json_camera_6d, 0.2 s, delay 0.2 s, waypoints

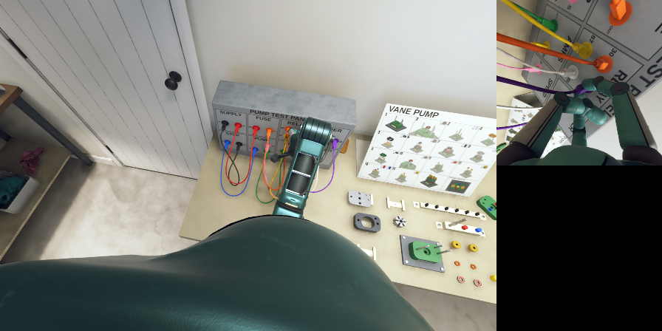R 180 -92 793, 16 -36 92, 13 -92 -38, 20, tips 0 30 106, 13 7 149, -10 6 147. Base. Head 18 61. Camera 1713, 0 -49 -87
{"arm": {"position": [0.180, -0.092, 0.793], "rotation": [-0.979, -0.179, 0.096, 0.130, -0.916, -0.380], "gripper": 0.020, "thumb": [0.000, 0.030, 0.106], "index": [0.013, 0.007, 0.149], "middle": [-0.010, 0.006, 0.147]}, "base": [0.000, 0.000, 0.000], "head": [0.321, 1.056]}

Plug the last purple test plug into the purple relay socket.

{"arm": {"position": [0.184, -0.108, 0.801], "rotation": [-0.979, -0.176, 0.098, 0.124, -0.911, -0.393], "gripper": 0.006, "thumb": [0.000, 0.030, 0.106], "index": [-0.004, -0.002, 0.139], "middle": [0.006, -0.004, 0.137]}, "base": [0.000, 0.000, 0.000], "head": [0.319, 1.056]}
